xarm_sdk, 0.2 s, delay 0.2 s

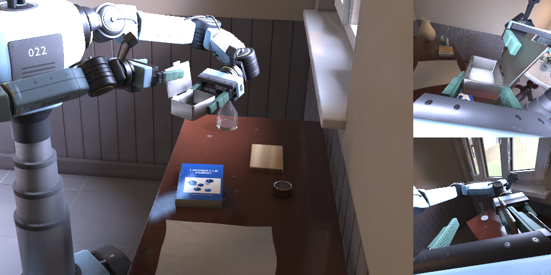R 323 221 1125, -24 96 -17, 97 24 0, 110. L 413 269 1050, 24 -94 -24, -97 -25 1, 70. Camera 1430 -524 1583, -70 57 -44, 62 78 2
right.set_servo_cartesian([323.0, 221.2, 1125.5, -179.7, -80.5, 103.6])
right.set_gripper_position(850)
left.set_servo_cartesian([412.7, 269.3, 1050.1, 177.7, -76.2, -73.1])
left.set_gripper_position(537)

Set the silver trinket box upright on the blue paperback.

right.set_servo_cartesian([318.9, 220.1, 1125.5, -182.2, -80.7, 106.1])
left.set_servo_cartesian([412.7, 269.3, 1050.3, 177.6, -76.2, -72.9])
left.set_gripper_position(387)
